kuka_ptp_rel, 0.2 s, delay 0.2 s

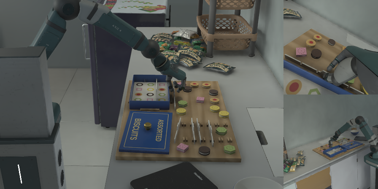R joints 77 26 102 16 27, 223 -580 51, 27 3 -96, -14 -99 -7, 3, tips 16 34 124, 15 61 125, 6 44 74. Torso joints 535. Base. Camera -1314 -429 783, 90 0 -44, -1 -100 -1

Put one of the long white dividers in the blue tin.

PTP_REL {A1 0.02, A2 -0.09, A3 0.11, A4 -0.02, A5 -0.02}
GRIP(0.0)
SET_thumb({thumb_x 0.6, thumb_y 2.6, thumb_z 0.1})
SET_index({index_x 1.2, index_y -1.9, index_z 0.2})
